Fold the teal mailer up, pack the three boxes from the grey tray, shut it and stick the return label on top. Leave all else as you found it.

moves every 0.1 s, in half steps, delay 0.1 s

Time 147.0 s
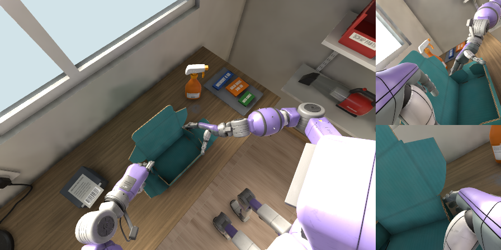C566 R506684309432546443443516581096t524468612i524626613m504627617r486625614e627657328 L466656270509596526461528412038t515489625i515416626m507457574r490460566e470626167

L525520521487516506500t500499500i500503500
L525520521488514507500t501488498i502514498m500500498r500500498
L525520521488514507500t500498500i500504500m499500500r500500501
L527520520487514506500t500495499i500507499r500500501
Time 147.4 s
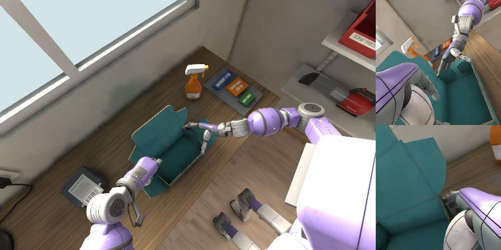C566 R506684309432546443443516581096t524468612i524626613m504627617r486625614e627657328 L472660273507598516450517415023t515480624i515427625m507457573r490460565e468627175

L527522520488516505500t500502500i499497500m500500501
L524522519489516506500
L522530518489514506500
L521538516491510505500e496502529
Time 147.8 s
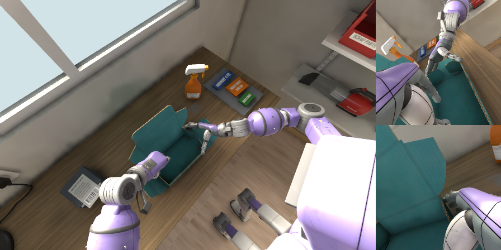C566 R506684309432546443443516581096t524468612i524626613m504627617r486625614e627657328 L477665277504600507440508420020t515478624i515429625m506457574r490460566e466628184

L517548514493508504500
L516550513495506504500
L513568510497504503500
L509588508498502501500
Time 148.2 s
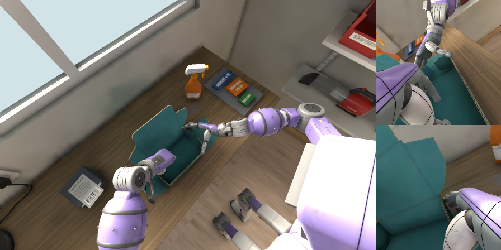C566 R506684309432546443443516581096t524468612i524626613m504627617r486625614e627657328 L481675280500600501435501424021t515478624i515428625m506457574r490460566e465630190

L504584505
L501550502
L501526502
L500520500
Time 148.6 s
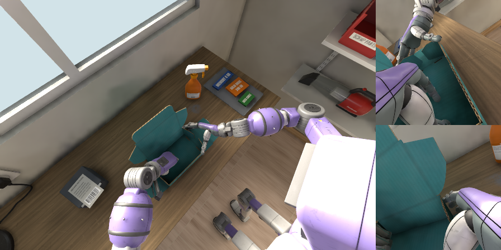C566 R506684309432546443443516581096t524468612i524626613m504627617r486625614e627657328 L483690281500600500434500425021t515478624i515428625m506457574r490460566e466636192

L500514500
L499512498
Li500499501
hold
Ri498501499m500499501r499502498 Lt499500501
Ri498495504m500499503r498512491
